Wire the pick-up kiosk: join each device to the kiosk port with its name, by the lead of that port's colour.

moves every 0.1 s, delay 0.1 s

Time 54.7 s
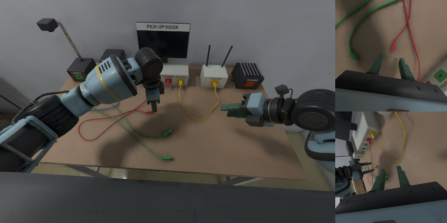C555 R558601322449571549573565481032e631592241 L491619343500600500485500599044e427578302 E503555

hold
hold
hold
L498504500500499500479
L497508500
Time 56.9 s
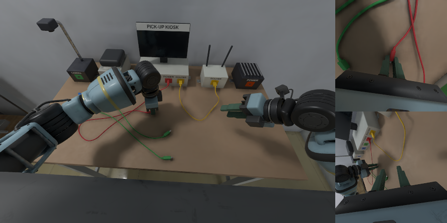C555 R557601321449571549573565481032e631592241 L489629342500600500483500599011e425583299 E503555

L505482499498496499500e504490506
L511484498496493498500
L515487496494490497500
L518491495493487496500
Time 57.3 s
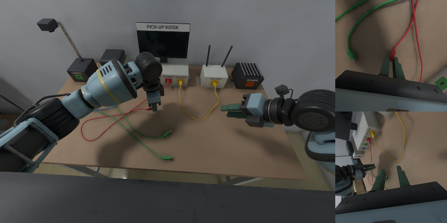C555 R557601321449571549573565481032e631592241 L492623342502600496475504597011e427580301 E503555

L520494495492485496500
L522496495491484496500
L522496495492484495500
L522496494492484495500
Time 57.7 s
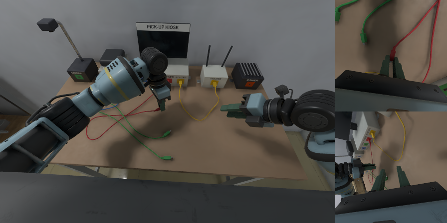C555 R557601321449571549573565481032e631592241 L501620340511598485455518587011e434581302 E503555

L522496494492485495500
L522496495492485496500
L522496495492485496500
L522495496492484495500
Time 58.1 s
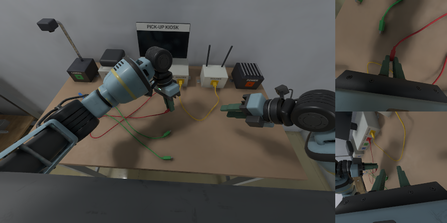C555 R557601321449571549573565481032e631592241 L509618337520595477440530574011e441582301 E503555

L523495496492484495500
L522495496492485495500
L522495496492485495500
L522496496492484495500
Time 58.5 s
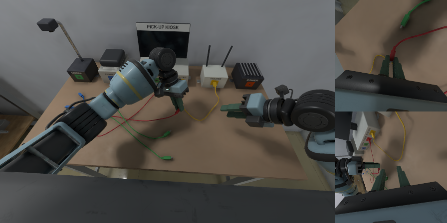C555 R557601321449571549573565481032e631592241 L520616335535589471426545550011e446584300 E503555

L523495496492484496500
L523495496492484495500
L522495496492485495500
L522495497492485495500
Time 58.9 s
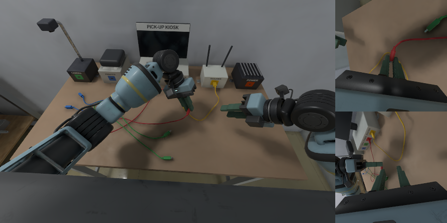C555 R557601321449571549573565481032e631592241 L530614334548583470420555525011e450587298 E503555

L523495497491484495500e506506496
L522495497491484496500
L522495497492485496500
L522495497492485495500
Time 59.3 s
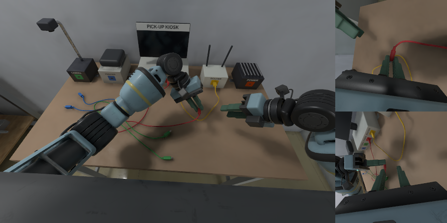C555 R557601321449571549573565481032e631592241 L540611332560575472421562499011e453590295 E503555

L521495497492484495500
L520495498493486496500
L518496498494488496500
L512497499495491497500
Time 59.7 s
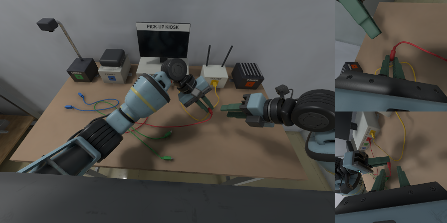C555 R557601321449571549573565481032e632592241 L549609331570568478428565475011e457594292 E503555

L508498499497494498500
L504499500499497499500
L502500500
hold
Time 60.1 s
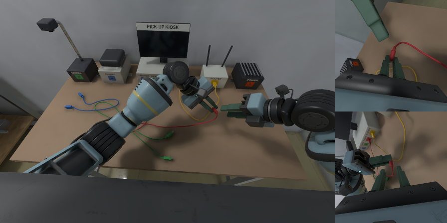C555 R557601321449571549573565481032e631592241 L551608331573566481432566466011e458596290 E503555

hold
hold
R498503501500501500489
R495507503
R492511506
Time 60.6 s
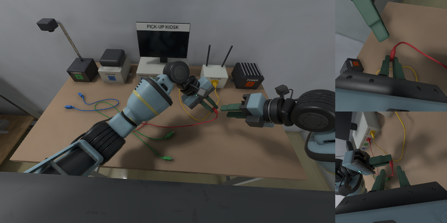C555 R557601321449571549573565481026e631592241 L552608331573566481432566467011e458596290 E503555

R490513508501501500500
R491514509
R492513508
R493510506
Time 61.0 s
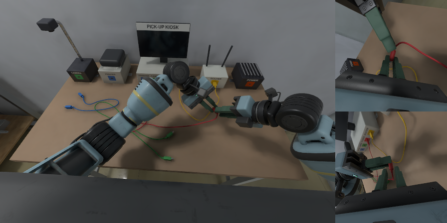C555 R553607325450571550573565481021e627596243 L552608331573566481432566467011e458595290 E503555

R495506505
R497503503
R499502501
hold
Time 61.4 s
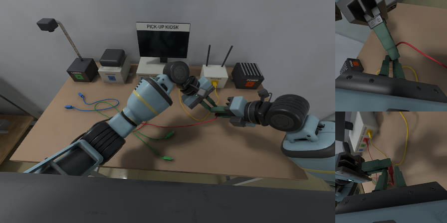C555 R551610327450571550573565481021e625598244 L552608331573566481432566467011e458595290 E503555

hold
R500500500500500500479
hold
hold
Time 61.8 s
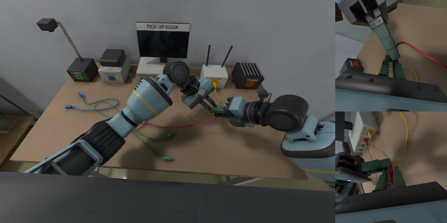C555 R551610327450571550573565481013e625598244 L552608331573566481432566467011e458596290 E503555

hold
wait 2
L500500500500499500511
hold
hold
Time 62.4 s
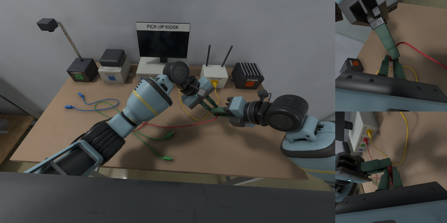C555 R551610327450571550573565481010e625598244 L552608331573566482433566466020e458596290 E503555

hold
L497498500
L493494501
R502500501 L487490502500501500500
R505501503501500499500 L481487502502502500500
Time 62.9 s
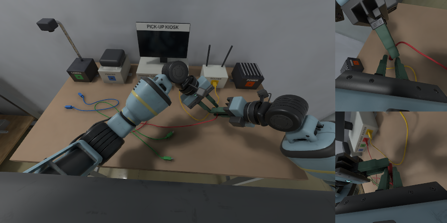C555 R551610327450571550573565481010e625598244 L550607331573566482433566466022e457596290 E503555

R512503508502500496500 L475488500506503500500
R521505514504500492500 L471490497510504499500
R531507519506501488500e506492501 L469494494513505498500
R540508524507501485500e507491500 L469498491515507498500
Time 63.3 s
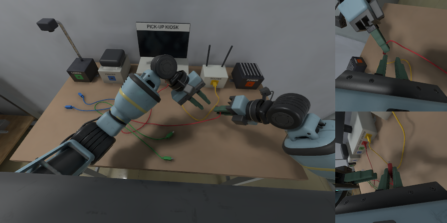C555 R556611330454572552577561483010e626596244 L540602331573567485432569475022e449597291 E503555

R545508528508500484500e508489501 L469501489516508499500
R546509529509500483500 L470501489516508499500
R545509529509500483500 L470501489517508499500
R545508529508501483500 L469500489517508498500
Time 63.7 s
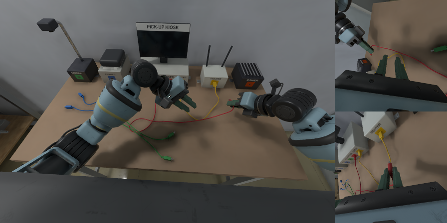C555 R575615341472574561590543489010e630592244 L526602327573568493432573499022e434602286 E503555

R546508528508501483500 L469500490516507498500
R546508528509500483500 L469500490516507499500
R544508528509500484500 L469500489517508499510
R540508528508501485500 L469500489517508498500
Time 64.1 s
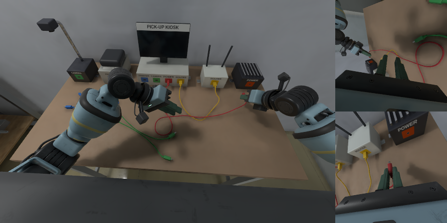C555 R595619354491571570598520493010e632589246 L512602322575567503435572526022e419605279 E503555

R533509526506501488500 L470500489516507498500
R524509523504500491500 L470500489516507499500
R514508518503500495500 L470499489517508499500
R506507512502500498500 L469499490517508498500
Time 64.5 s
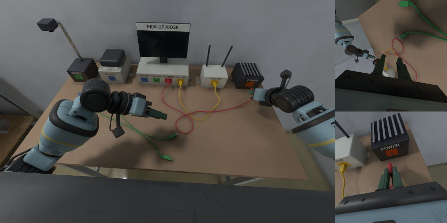C555 R610623365504566575600502493010e630589249 L499602317577563511441563550032e404606269 E503555

R501504507 L470500490516507498500
R500502503 L474500490514506499500
R500501501 L480499492511505499500
L486499495508503499500
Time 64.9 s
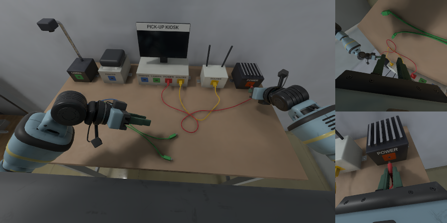C555 R612625368505564577600500493010e628590252 L486602313580558517449549570032e390603257 E503555

L492500498504502500500
L497500499501501500500
hold
hold
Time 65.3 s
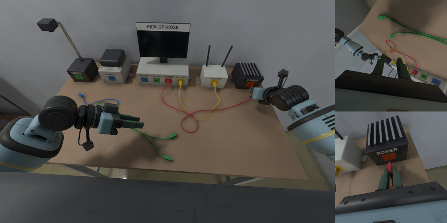C555 R612625368505564577600500493010e628590252 L482601311581556519452544576032e385601253 E503555

hold
R500501501 L504500507501501501500
R500501502499501500500 L510499515502501503500
R501501503e496504504 L517498526503502506500
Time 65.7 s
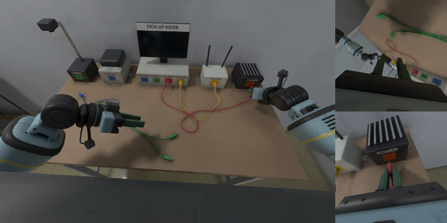C555 R612625369505564577600500493010e628590252 L483601312581556519452543576032e386601254 E503555

R501501504499501499500 L522496534504504508500
R501502505499501499500 L526495539505504509500
R501500505499501499500 L526495540505504509500
R501501505 L524496538506504509500
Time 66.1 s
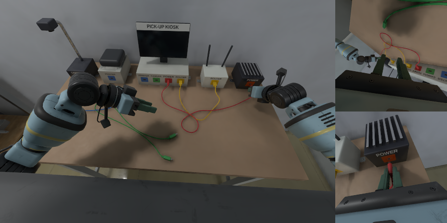C555 R612625370507565575600499492010e626591254 L492599326575563519451534581032e398600271 E503555

R501501506499500500500 L521496533507505509500
R500500506 L515497524508507507500
R500499506 L509498514509509505500
R500500506 L503500506511511504500
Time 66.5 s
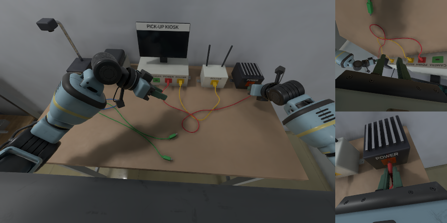C555 R613625372507567574600499491010e625590256 L501598340569570519455519587032e410595286 E503555

R501500508 L501500502513513504500
R501501510 L500501501515516505500
R501502511 L500501501518520505500
R502502512 L499500502524525507500
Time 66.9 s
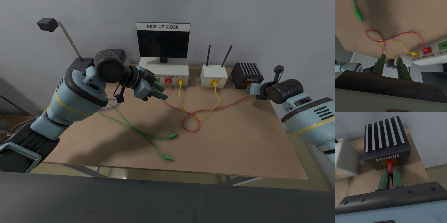C555 R613625375507567574600499492010e624590259 L502598342568571519477495597032e411593288 E503555

R502502511 L499501501529530508500
R502502511 L500501501530532509500
L501502502528531509500
L501501503522524507500
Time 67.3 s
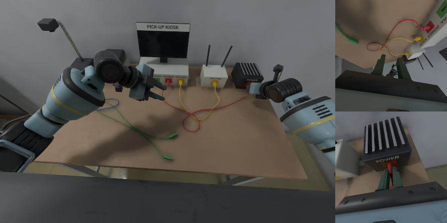C555 R613626376507567574600499492011e624590260 L502597342568571520523454586032e408589290 E503555

L500502503515516504500
L500501503508508502500
hold
hold
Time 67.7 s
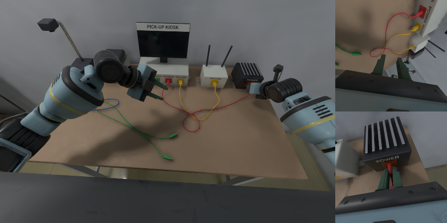C555 R613626376507567574600499492011e624590260 L502597342568571520542441569032e406587290 E503555

L501502502499500500500
R501502511
R501501506
R500500502501500500510
R500500501
hold
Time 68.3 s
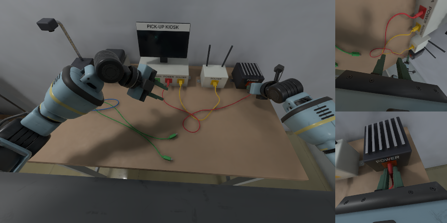C555 R613625375507567574600499492020e624590258 L502598341568571519542441569032e406587289 E503555

hold
R500499499
R500496498
R499491496
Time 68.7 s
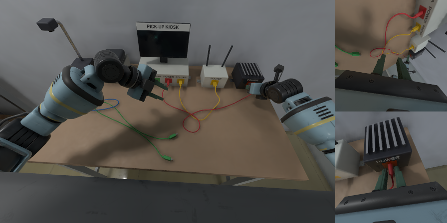C555 R613625375507567574600499492021e624590258 L502598341568571519542441569032e406587289 E503555

R497485492499501500500
R493481489498502501500
R485483484497504502500
R476488480495507504500
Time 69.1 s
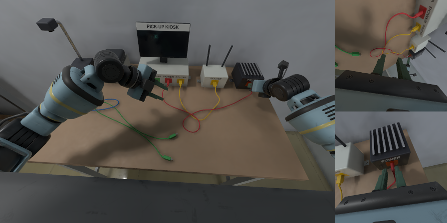C555 R610618371508568573599499489021e626588257 L502598341568571519542441569032e406587289 E503555

R466495476492510505500
R459499474491511506500
R457502473490512506500e480514511
R456503472490513507500
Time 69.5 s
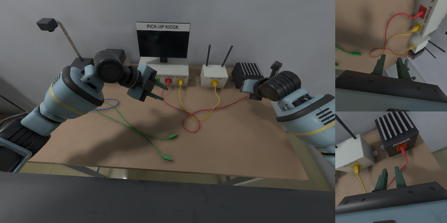C555 R597616362512575565597505477021e624591258 L502598341568571519542441569032e406587289 E503555

R455503472490513507500
R454503472490513507500
R454502472490513507500
R455503472489512506500
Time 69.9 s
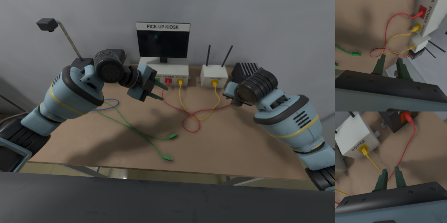C555 R575617348515586549588510454021e613597264 L502598341568571519542441569032e406587289 E503555

R455503472489512506500
R454502472490513507500
R454502472490512507500e474500515
R454503472490512507523e492482523
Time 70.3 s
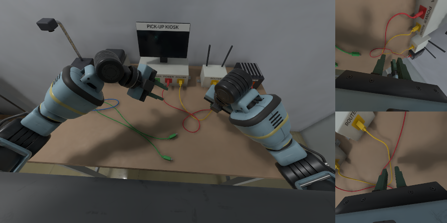C555 R555618336514594533577511437021e598602270 L502598341568571519542441569032e406587289 E503555

R455502472489513507500e497474526
R456503471489513507500e490479523
R454502471489513507500e482486519
R455502471489512507500e478493514
